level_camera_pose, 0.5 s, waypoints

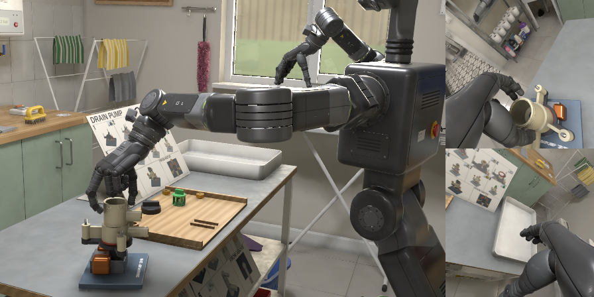R 236 169 1680, 0 100 0, -79 0 61, 96, tips 15 -12 123, 21 106 124, 4 106 125, -13 107 122, -28 104 102. L -216 374 1038, 1 100 0, 80 -1 60, 61, tips 15 -8 125, 24 -84 126, 7 -84 126, -10 -41 61, -22 -40 55. Base. Camera 539, 1 23 97, 100 -4 0
R559542670500600500421500561096t500500500i500500500m500500500r500500500l500500500 L446593509501600500580499560061t500500500i500500500m500500500r500500500l500500500 B500500500

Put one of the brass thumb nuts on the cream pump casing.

L446591509501600500580499560061r500501506l500501504
